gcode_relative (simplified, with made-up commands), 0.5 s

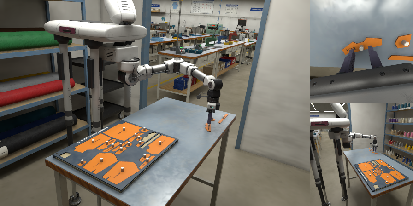R 735 153 45, -1 -1 -100, -26 97 -1, 34. Base. Camera 1100 -1130 622, -47 81 -35, 85 52 6

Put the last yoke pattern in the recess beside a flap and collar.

G91 G1 X0.3 Y0.4 Z-20.5
